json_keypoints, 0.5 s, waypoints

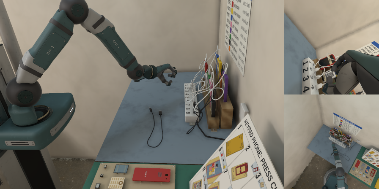R 579 399 123, 60 17 -78, 46 73 50, 9, tips 17 30 107, 18 64 108, 6 44 74. Base. Camera 611 -655 606, -17 87 -46, 99 13 -11
{"arm": {"points": [507.4, 378.5, 216.9, 572.6, 387.8, 115.5, 585.8, 409.2, 130.2], "thumb": [17.5, 29.7, 106.7], "index": [17.6, 64.0, 107.9], "middle": [6.1, 43.6, 74.3]}, "base": [0.0, 0.0, 0.000]}

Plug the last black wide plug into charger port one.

{"arm": {"points": [498.9, 284.7, 188.5, 519.4, 320.6, 75.0, 544.3, 330.0, 86.1], "thumb": [17.4, 29.9, 106.7], "index": [17.7, 63.7, 108.4], "middle": [6.0, 43.8, 74.6]}}
